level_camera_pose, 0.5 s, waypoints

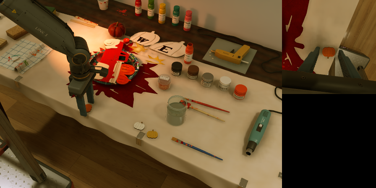R -204 918 798, 0 100 0, -30 0 -95, 58. Camera 930, 0 73 69, 100 0 0
R449729449500600500470500405058

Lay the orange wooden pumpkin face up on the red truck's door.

R449728449500600500470500405028
